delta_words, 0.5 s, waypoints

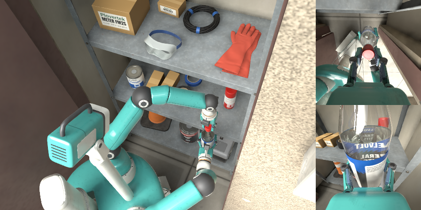R 93 1551 695, 20 12 97, 98 0 -20, 64. L 89 1391 677, 0 100 0, 90 0 -44, 33. Camera 2299, -10 86 50, 99 12 0

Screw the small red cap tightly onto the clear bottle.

R left 1 up 1 ccw 1 close 5 L right 0 cw 1 open 16
